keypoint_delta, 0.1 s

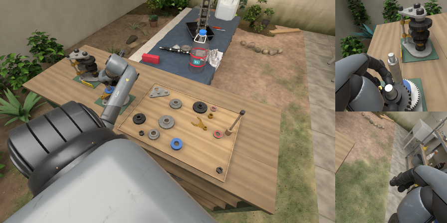R 575 390 -14, 0 100 0, 68 0 73, 96, tips 17 -13 122, 29 106 123, 6 107 125, -18 107 121. L -297 546 606, 9 92 37, 99 -5 -11, 14, tips 17 -25 108, 26 -66 110, 6 -45 64, -14 -43 57. Base. Head 43 54. Camera 720, 0 81 59, 100 0 0

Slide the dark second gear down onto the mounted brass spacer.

R499499500500501500500501500t500500500 L499539499486501502514500499t505474488i498525483m500500500r500500500 B500500500
